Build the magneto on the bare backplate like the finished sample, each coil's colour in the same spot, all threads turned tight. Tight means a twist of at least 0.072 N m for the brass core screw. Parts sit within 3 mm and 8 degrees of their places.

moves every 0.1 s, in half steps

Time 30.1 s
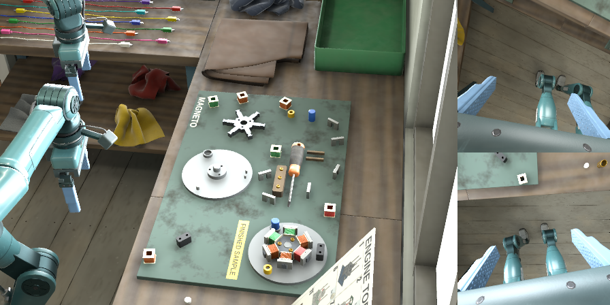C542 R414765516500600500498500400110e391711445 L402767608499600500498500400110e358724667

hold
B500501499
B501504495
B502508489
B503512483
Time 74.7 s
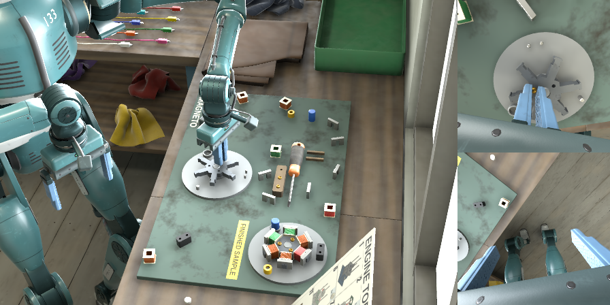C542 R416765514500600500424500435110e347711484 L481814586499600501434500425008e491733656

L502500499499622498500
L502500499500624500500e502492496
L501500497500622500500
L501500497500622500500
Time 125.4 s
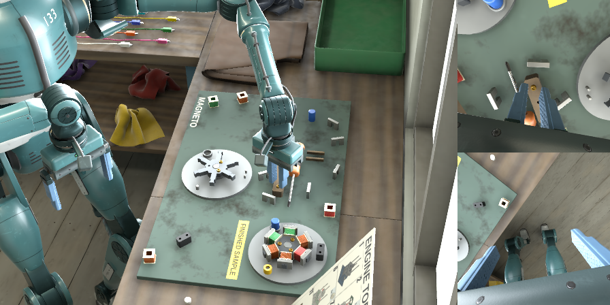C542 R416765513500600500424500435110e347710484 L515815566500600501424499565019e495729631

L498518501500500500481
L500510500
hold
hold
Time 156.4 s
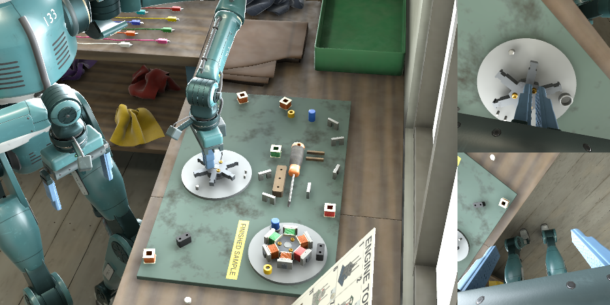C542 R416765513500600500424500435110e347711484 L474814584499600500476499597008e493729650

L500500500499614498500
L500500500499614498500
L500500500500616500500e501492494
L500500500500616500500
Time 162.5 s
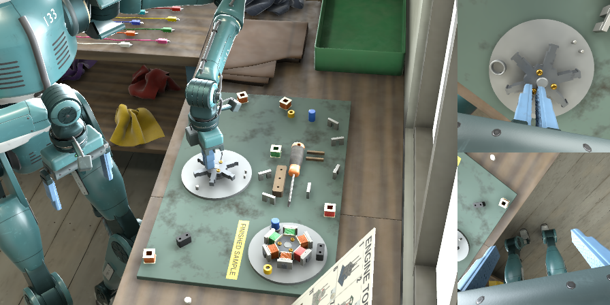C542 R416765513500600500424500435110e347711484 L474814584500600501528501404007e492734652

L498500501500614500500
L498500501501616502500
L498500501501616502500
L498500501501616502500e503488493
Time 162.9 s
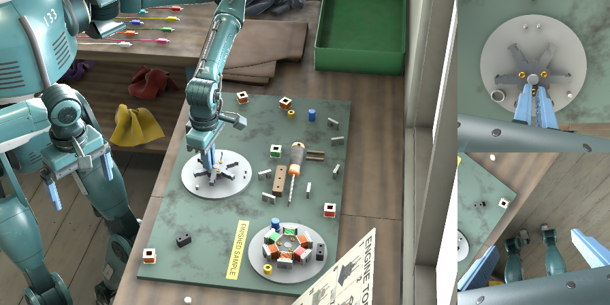C542 R416765513500600500424500435110e347711484 L474814584500600500449500414007e492733651

L498500501500616500500
L498500501500614500500
L500500500500616500500
L500500500500616500500
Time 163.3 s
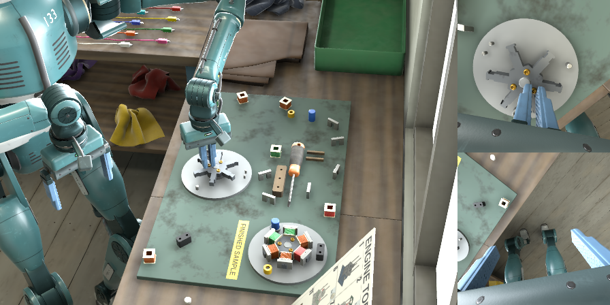C542 R416765514500600500424500435110e347711484 L474814584500600500402500479008e493732651

L500500500500616500500
L500500500502616499500e503490493
L499500498500614500500
L499500498500616500500
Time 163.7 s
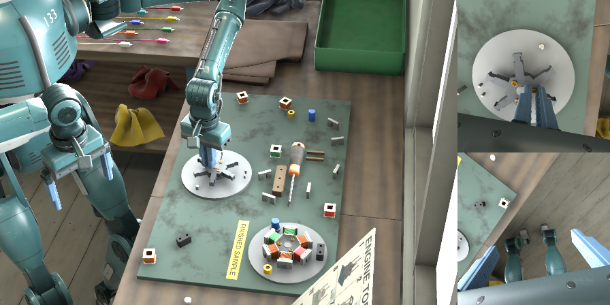C542 R416765513500600500424500435110e347711484 L474814584500600501419500558008e493730650

L500500500500616500500
L500500500500616500500e501492494
L500500500500616500500
L500500500500616500500
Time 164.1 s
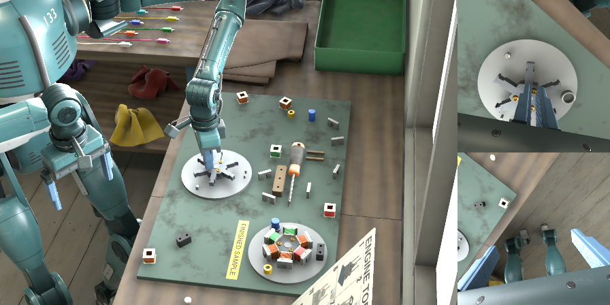C542 R416765513500600500424500435110e347710484 L474814584500600501488499599008e493729649

L500500500500616500500e502490496
L500500500500616500500
L500500500500616500500
L500500500500614500500
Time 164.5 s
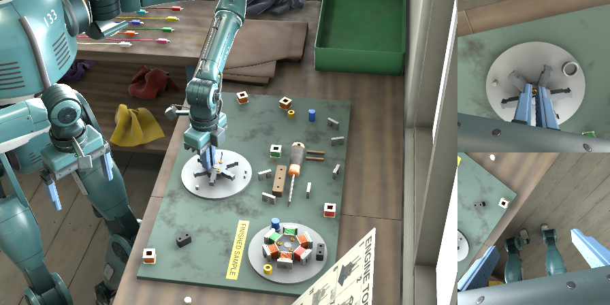C542 R416765513500600500424500435110e347711484 L474814584500600501565500576008e493728649

L500500500500614500500e502488496
L500500500500610500500
L500500500500600500500
L500500500500578500500
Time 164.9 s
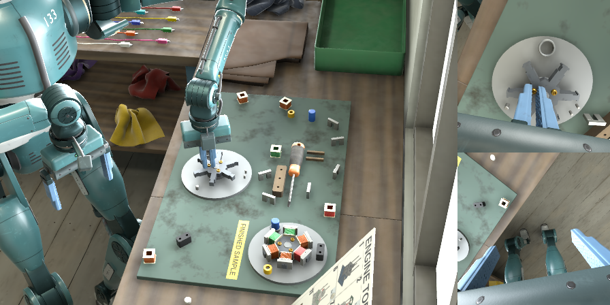C542 R416765513500600500424500435110e347711484 L474814584500600501600500509008e494726648

L500500500500542500500
L500500500500514500500
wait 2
L500500500500500500510
L500500500500500500508
hold
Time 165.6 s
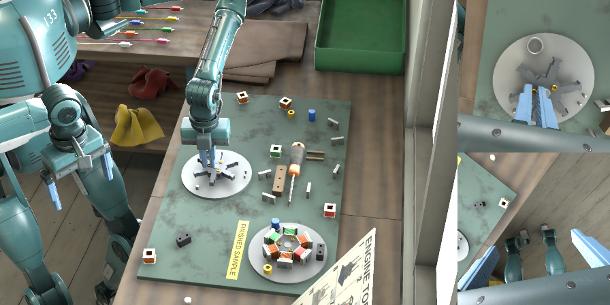C542 R416765513500600500424500435110e347711484 L474814584500600501599500490007e494726648

hold
hold
hold
hold
hold
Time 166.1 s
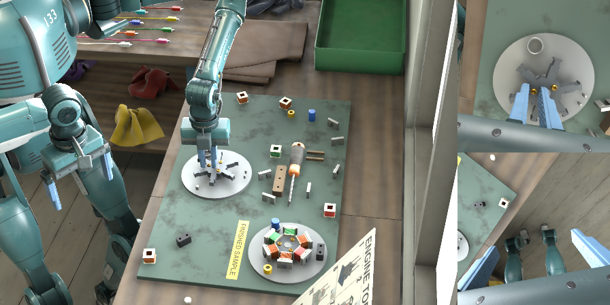C542 R416765513500600500424500435110e347711484 L474814584500600501599500490015e494726648

L501494497502496499500
L498482489506486499500
L494474475512472500522
L487474452521456504500e510488414
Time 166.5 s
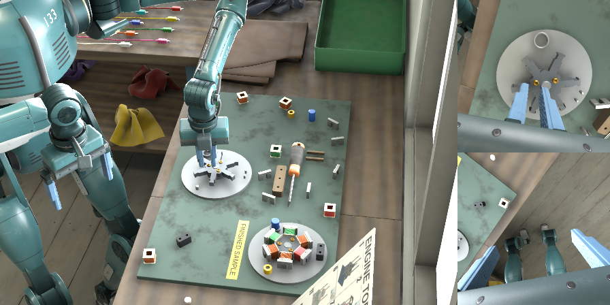C542 R416765514500600500424500435110e347711484 L473810581500600507600500504022e494725643

L480480430526442505500e506492384
L477486413530436507500e495500367
L471490407530432510500
L468494402528432515500
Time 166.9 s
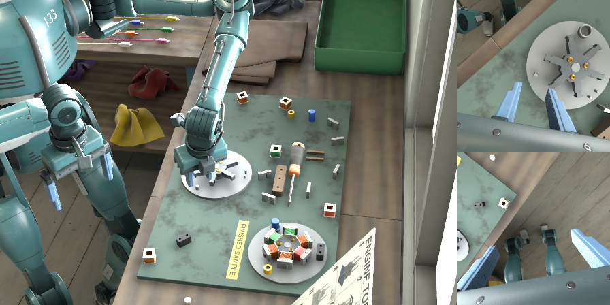C542 R416765513500600500424500435110e347711484 L468807562486596525587500549037e494725618

L464498400528432518500
L463500398524432520500
L462502396521432522500e460536419
L462506396516432526500e458540427
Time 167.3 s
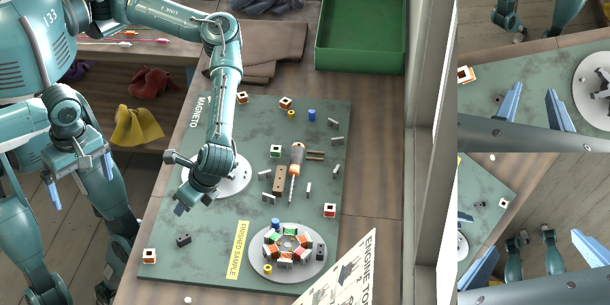C542 R416765513500600500424500435110e347711484 L460807541457586528554500584037e486732598

L462508396514432527500e455546438
L461512402510434527500e458550451
L464514414507440526500e463546466
L469518439503454520500
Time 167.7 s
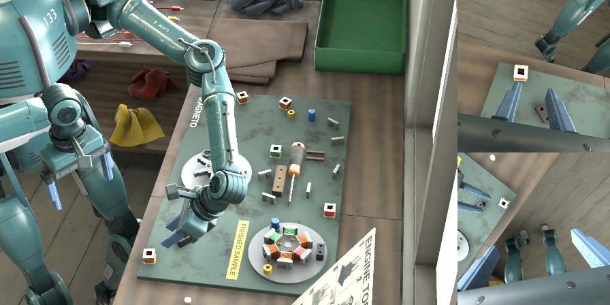C542 R416765513500600500424500435110e347710484 L452809522433574509512499599037e477742586

L478516464501468513500
L489510486499484506500
L498504497498494501500
hold
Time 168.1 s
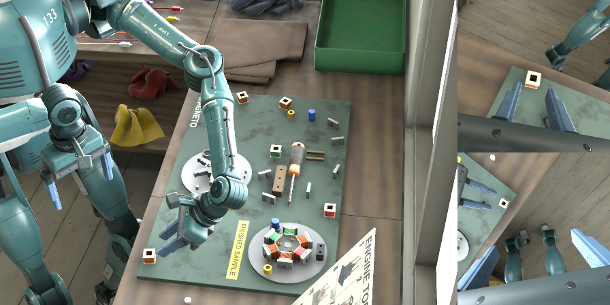C542 R416765513500600500424500435110e347711484 L449811519430571502502499600037e476746587

hold
hold
L493508500498500501500
L483518499
L476524499499502503500
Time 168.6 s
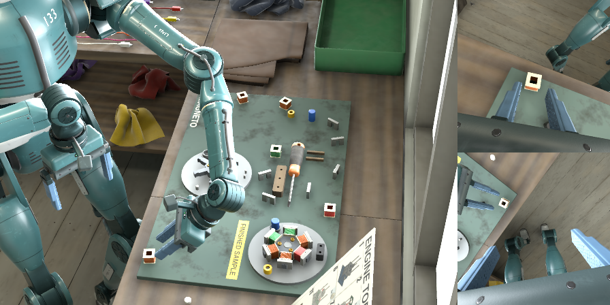C542 R416765513500600500424500435110e347711484 L447813518429570501502500600037e476747587

L474524500
L477524500
L481518500500500500462
L488510500
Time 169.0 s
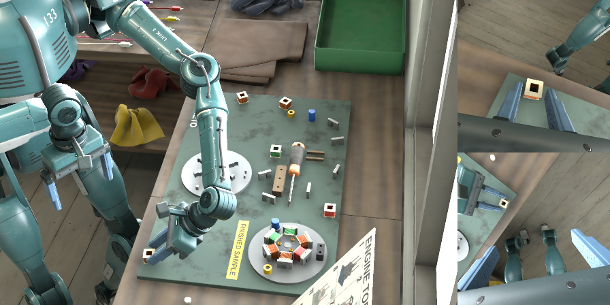C542 R416765513500600500424500435110e347711484 L443818518429570502503500600031e473750586

hold
hold
L503498501499500498500
L502486503500498493500
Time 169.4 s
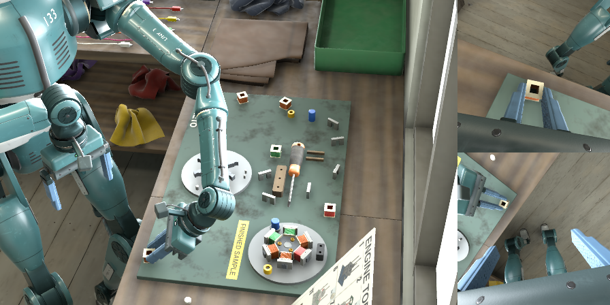C542 R416765513500600500424500435110e347711484 L442818519429571502503500600024e474750586

L505474509499496484500
L511474529499492468500e551434537
L515478547501490455500
L518482567501488445500
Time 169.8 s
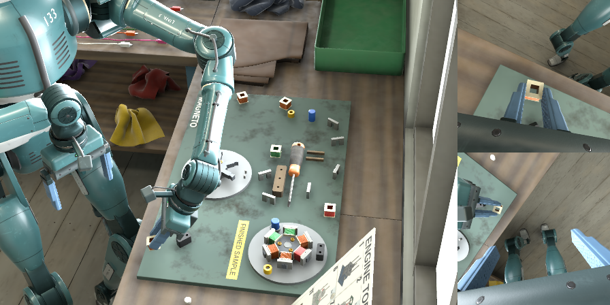C542 R416765513500600500424500435110e347710484 L445813526450586498496500600024e483738593

L519486580503486437500
L521492591505486436500
L521494595510486435500e499418503
L522498597511484434500e495458496
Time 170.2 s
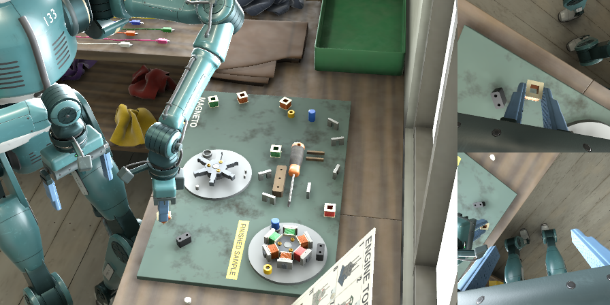C542 R416765513500600500424500435110e347711484 L450812545495600499486500599024e487718598

L524500596513484433500e488482481
L525502595515484432500e487506471
L527502594516484434500e481528462
L528506591517484436500e480550460
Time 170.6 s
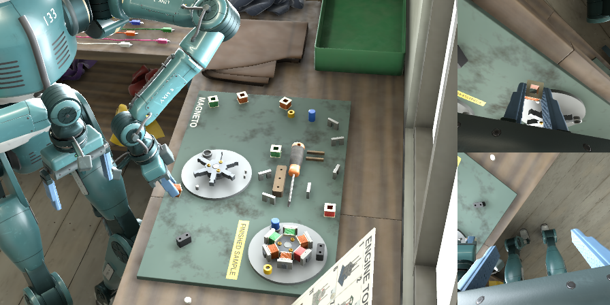C542 R416765513500600500424500435110e347710484 L455812564541591510475500597024e484718594

L528508584517484440500
L523510564515488451500
L517514543511492465500
L512512523509494480500
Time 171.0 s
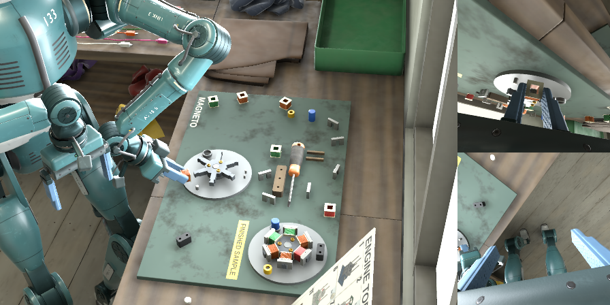C542 R416765513500600500424500435110e347711484 L460814576566572522467501595024e479727585

hold
L501502502
L500502500499500498500
hold
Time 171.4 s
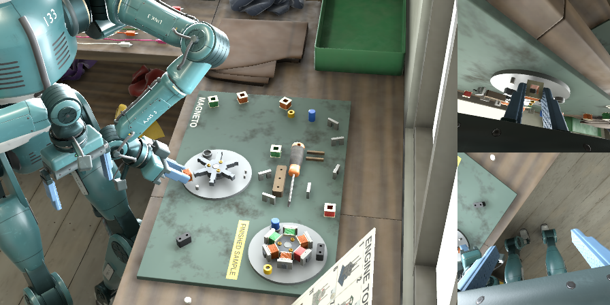C542 R416765513500600500424500435110e347711484 L461815577567571523467501594024e478728584

hold
L503502501503500501500
L507504503504498500500
L509504504
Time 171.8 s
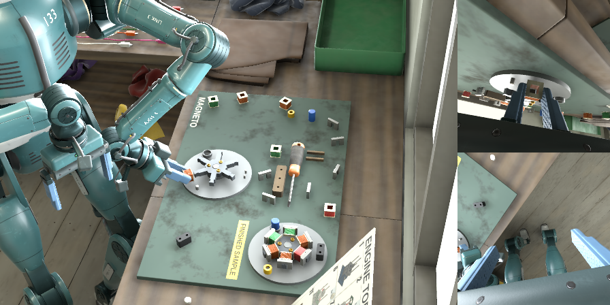C542 R416765513500600500424500435110e347711484 L461815577567570525466499594024e478729584

L507502503
L507500503
L509500504
L515500505
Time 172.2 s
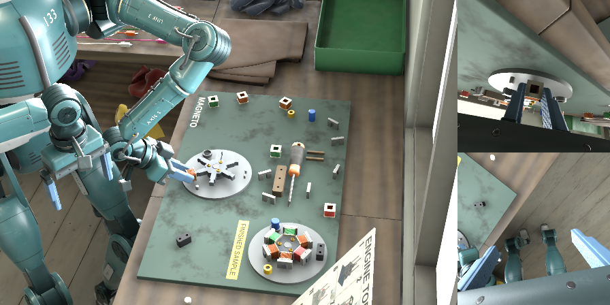C542 R416765513500600500424500435110e347711484 L463815578567570525466499594024e479729585

L518500506
L521498508
L524498509
L523500507
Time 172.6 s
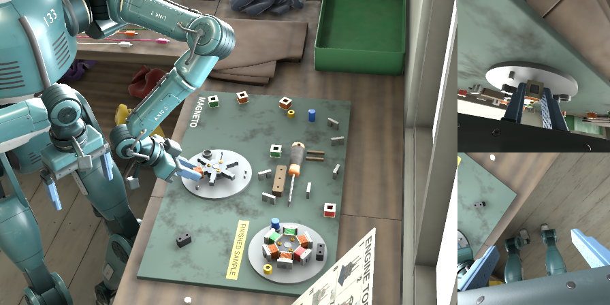C542 R416765513500600500424500435110e347711484 L468815579567570525466499594024e481727588

L519500507e512504519
L512500504e513510520
Le510512517
hold
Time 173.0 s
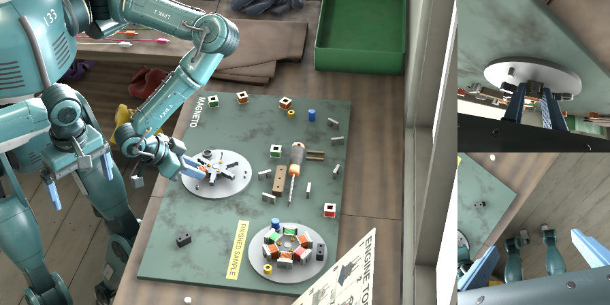C542 R416765513500600500424500435110e347711484 L470815580567570525466499594024e484728592

hold
hold
L503500501500500500510
L503500501500500500507
hold
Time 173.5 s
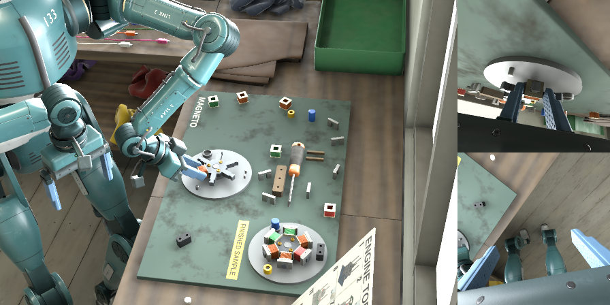C542 R416765513500600500424500435110e347711484 L470815580567570525466499594031e484728593

hold
L491492496
L479480492
L490468499499508498500
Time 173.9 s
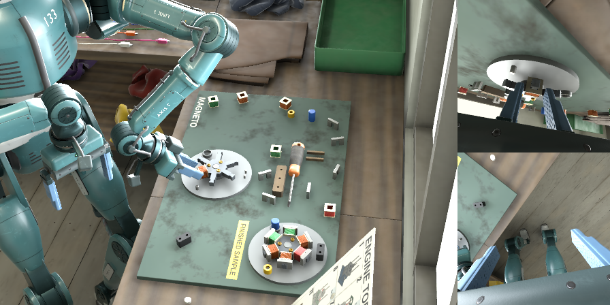C542 R416765513500600500424500435110e347711484 L468813579567570525466499594031e483728592

L521464520499522498500
L557472540500534500507e544460579
L585484554501536502500e560484639
L597494558500536500500e558500683
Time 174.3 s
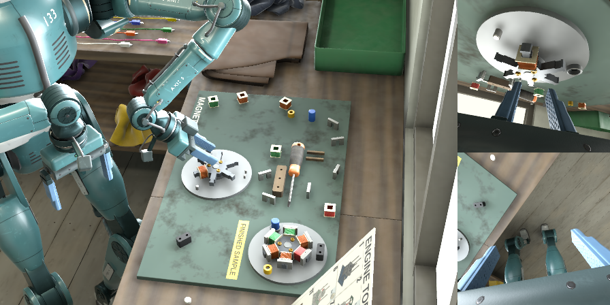C542 R416765513500600500424500435110e347710484 L481808588570571509488499599038e491722607

Re500500500 L600500560499534498500e535508706
L597502555499532498500e508512711
L594506550500530500500e479516703
Re500500500 L582512541500528500500e462518667
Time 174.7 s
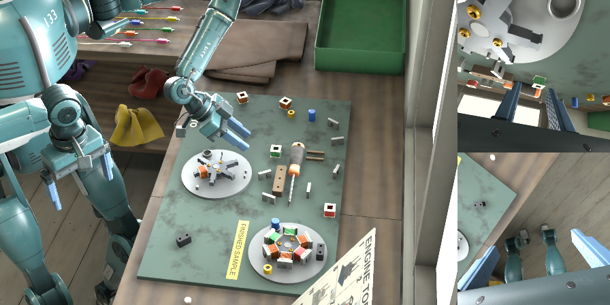C542 R416765513500600500424500435110e347711484 L500809599570571492511500599038e493724649

L564514528499522498500e461518613
L543512516499514498500e475512558
L522508505e487510524
Le495506508
